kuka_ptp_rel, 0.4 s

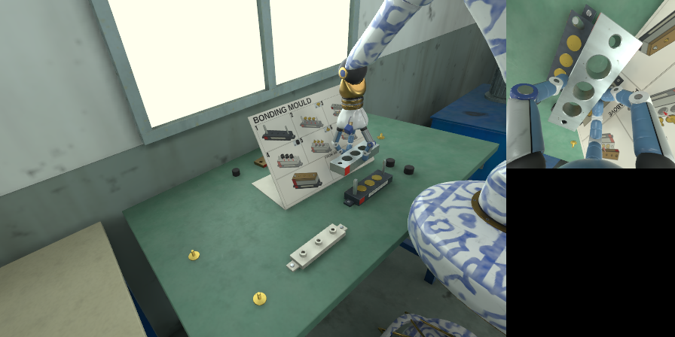R joints 3 30 -3 110 2 43 -8, 474 -45 931, -7 0 -100, 100 1 -7, 42, tips 0 -44 146, 10 19 140, -10 20 140. Torso joints 577. Base. Camera 21 616 1375, 72 -46 -52, -59 -80 -12

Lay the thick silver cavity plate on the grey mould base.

PTP_REL {A1 1.97, A2 -4.82, A3 0.42, A4 9.44, A5 1.11, A6 -4.47, A7 -2.38}
GRIP(27.9)
